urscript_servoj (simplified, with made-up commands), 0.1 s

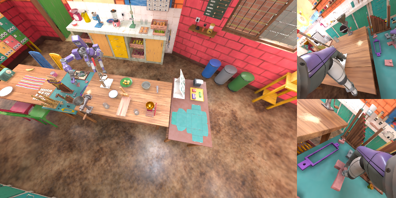R joints -34 139 67 72 75 -62 58, 716 -299 852, 0 -1 -100, 93 -36 0, 2, tips 15 35 125, 16 59 126, 7 44 64, -10 42 56. L joints 142 17 -52 82 62 -115 52, 580 49 1094, 0 0 -100, -100 0 0, 96, tips 15 12 123, 21 -106 124, 4 -106 125, -13 -107 122. Torso joints 231. Base. Camera 2149 585 2298, -44 14 -89, 33 94 -1
right: servoj([-0.5882, 2.4185, 1.1679, 1.2575, 1.3100, -1.0755, 1.0096])
right: rq_move(251)
right: set_thumb([0.015, 0.035, 0.125])
right: set_index([0.016, 0.059, 0.126])
right: set_middle([0.007, 0.044, 0.064])
right: set_ring([-0.010, 0.042, 0.056])
left: servoj([2.4814, 0.2882, -0.9143, 1.4377, 1.0764, -2.0050, 0.9098])
left: rq_move(0)
left: set_thumb([0.015, 0.012, 0.123])
left: set_index([0.021, -0.106, 0.124])
left: set_middle([0.004, -0.106, 0.125])
left: set_ring([-0.013, -0.107, 0.122])
set_torso([0.231])
set_base([0.000, 0.000, 0.0000])

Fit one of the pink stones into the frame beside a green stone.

right: servoj([-0.5787, 2.2761, 1.2151, 1.4472, 1.3617, -0.9970, 0.7741])
right: rq_move(254)
right: set_thumb([0.016, 0.050, 0.120])
right: set_index([0.018, 0.045, 0.121])
right: set_middle([0.007, 0.045, 0.063])
left: servoj([2.4763, 0.2907, -0.9153, 1.4427, 1.0756, -2.0036, 0.9115])
set_torso([0.233])
